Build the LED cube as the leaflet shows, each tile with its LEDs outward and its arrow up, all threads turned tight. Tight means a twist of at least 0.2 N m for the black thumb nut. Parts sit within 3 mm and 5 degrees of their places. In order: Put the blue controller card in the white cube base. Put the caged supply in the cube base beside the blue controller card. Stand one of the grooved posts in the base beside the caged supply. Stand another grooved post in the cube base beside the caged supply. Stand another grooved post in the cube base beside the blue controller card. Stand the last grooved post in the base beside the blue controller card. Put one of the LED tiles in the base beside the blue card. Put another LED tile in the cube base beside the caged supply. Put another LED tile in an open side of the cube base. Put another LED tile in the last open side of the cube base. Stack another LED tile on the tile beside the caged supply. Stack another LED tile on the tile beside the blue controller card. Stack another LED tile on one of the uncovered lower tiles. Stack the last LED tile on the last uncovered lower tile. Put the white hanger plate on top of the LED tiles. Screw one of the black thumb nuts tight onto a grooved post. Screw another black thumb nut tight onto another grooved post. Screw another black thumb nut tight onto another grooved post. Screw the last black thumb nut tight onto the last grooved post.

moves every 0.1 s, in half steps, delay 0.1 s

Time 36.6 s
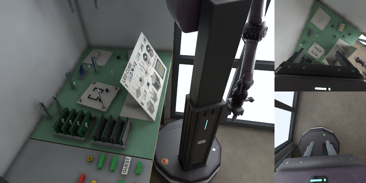C546 R629785456500600500521500402040e632643479 L424618516500600500598500521110e448521449

hold
hold
hold
hold
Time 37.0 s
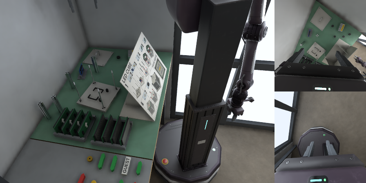C546 R629785456500600500521500402040e632643479 L424618516500600500598500521110e448521449

hold
Le487516495
Le474536489
Le469548486
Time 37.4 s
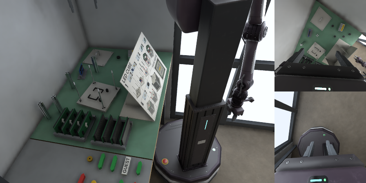C546 R629785456500600500521500402040e631643479 L424618516500600500598500521110e447523448

Le468552488
Le470552492
L504500498e473550494
L501508491e487528495
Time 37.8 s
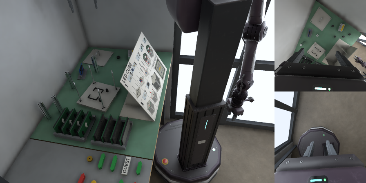C546 R629785456500600500521500402040e632643479 L424618516500600500598500521110e440534445

L494522483500502500500e501500494
L485546470500504500500e504500486
L475570460500506500500
L464588458500508500500
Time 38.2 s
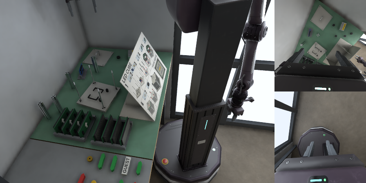C546 R629785456500600500521500402040e632643479 L422624513500600500598500519110e439537443

L458600462502510501500
L456606472502510501500
L457608482501510503500
L456608496499510502500
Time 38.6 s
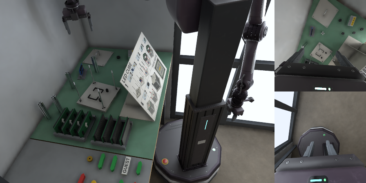C546 R629785456500600500521500402040e632643479 L413646505501600500599499512110e436545442

L455606506501510503500
L453600517501508503500
L456592523502506501500
L464596523500506500500e512648535
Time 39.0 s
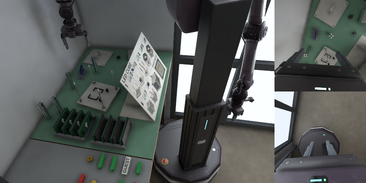C546 R629785456500600500521500402040e632643479 L402669507500600500600500505110e431568446

L470600529499508502500
L479598532501506503500
L489594524
L492574514501502503500
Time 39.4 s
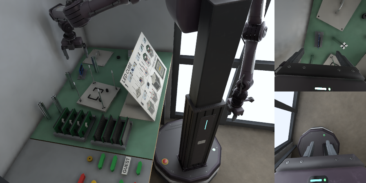C546 R629785456501600500521500402040e631643478 L395692512501600500600499500110e435596457

L497548505
L500524500
hold
L504498498500500500500
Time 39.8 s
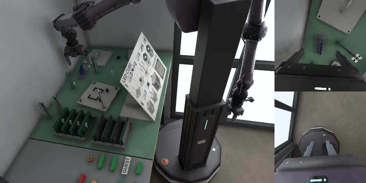C546 R629785456500600500521500402040e631643478 L393704514500600500600500499110e438603465

hold
L503498499
hold
L503500499500500500460
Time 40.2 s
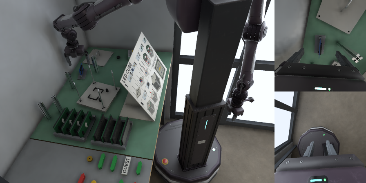C546 R629785456500600500521500402040e631643478 L393705514500600500600500499110e438603465

L504508498500500500460
L505518496500500500460
L505530496
L504536498
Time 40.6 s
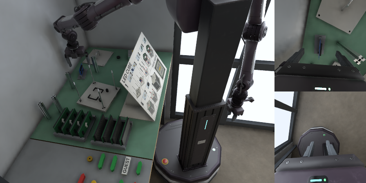C546 R629785456500600500521500402040e631643478 L394707514500600500600500499110e439604466

L503528499
L503518499
L504508498502500501460
L501498498502500501460
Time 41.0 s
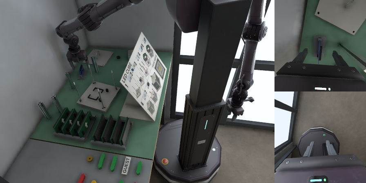C546 R629785456500600500521500402040e631643478 L394714514500600500600500499080e442607471

L502496497500500500464
hold
L503498499
hold
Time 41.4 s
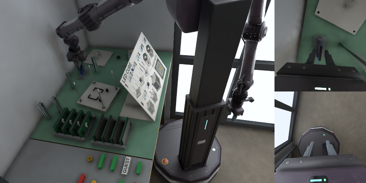C546 R629785456500600500521500402040e631643478 L394714514500600500600500499030e442607471

hold
hold
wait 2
L505494496
hold
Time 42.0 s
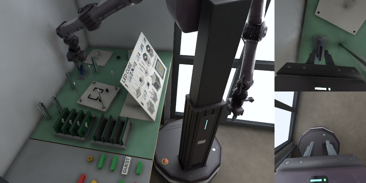C546 R629785456500600500521500402040e631643478 L394714514500600500600500499030e442607471

L504496498
hold
hold
L503498499500500500470
hold
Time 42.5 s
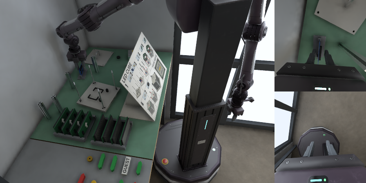C546 R629785456500600500521500402040e631643478 L394714514500600500600500499030e441607470

hold
hold
hold
hold
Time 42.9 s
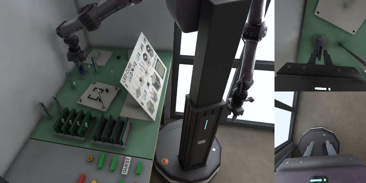C546 R629785456500600500521500402040e631643478 L394714514500600500600500499016e442607471

hold
hold
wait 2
L502484497
L502468497
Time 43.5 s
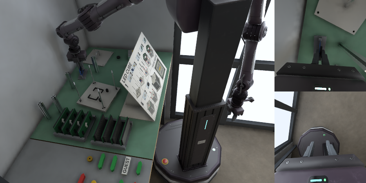C546 R629785456500600500521500402040e631643478 L394714514500600500600500499007e442607471

L503450495
L505440491
L505450471500504500500
L508470447500506500500
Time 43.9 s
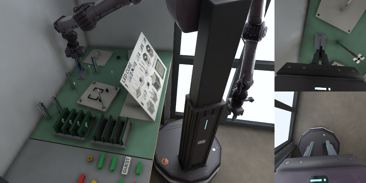C546 R629785456500600500521500402040e631643478 L394704513500600500600500499007e438603463

L515486423502510501500
L521492408502514501500e478414430
Re502500504 L535492400500516500500e476382454
L547494398501518498500
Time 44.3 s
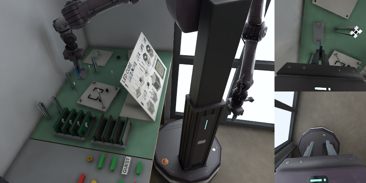C546 R629785456500600500521500402040e631643478 L396701497499600500600501491007e433589447

L562496402501518498500
L569494408501518498500
L579494416501518498500
L583494423500518500500
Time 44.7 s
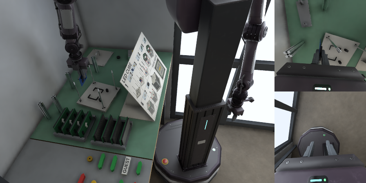C546 R629785456500600500521500402040e632643479 L407700478499600500598501479007e431563448

L587494433500516500500
L590496444500516500500
L580504458500512500500
L561512471500508500500
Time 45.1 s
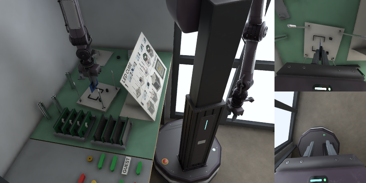C546 R629785456500600500521500402040e632643479 L428699461500600500594500465007e432554451

L535518483500506500500
L515522495
L504516500
hold
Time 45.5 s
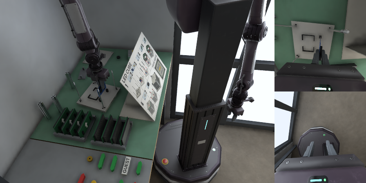C546 R629785456500600500521500402040e632643479 L436703457500600500592500461007e432558449

hold
hold
hold
hold
